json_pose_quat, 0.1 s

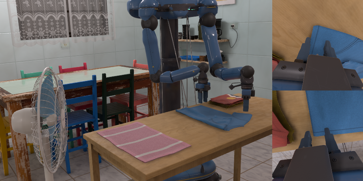R 271 82 824, 0 0 -100, 33 -94 0, 37. L 533 231 824, 0 0 -100, 79 -62 0, 37. Base. Camera 2006 -837 1348, -94 25 -22, 26 96 -4
{"right": {"position": [0.271, 0.082, 0.824], "rotation": [0.001, -0.986, -0.168, 0.000], "gripper": 0.037}, "left": {"position": [0.533, 0.231, 0.824], "rotation": [0.002, -0.899, -0.438, 0.000], "gripper": 0.037}, "base": [0.000, 0.000, 0.000]}

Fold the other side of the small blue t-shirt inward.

{"right": {"position": [0.271, 0.081, 0.817], "rotation": [0.001, -0.988, -0.155, 0.000]}, "left": {"position": [0.533, 0.231, 0.816], "rotation": [0.002, -0.905, -0.426, 0.000]}}
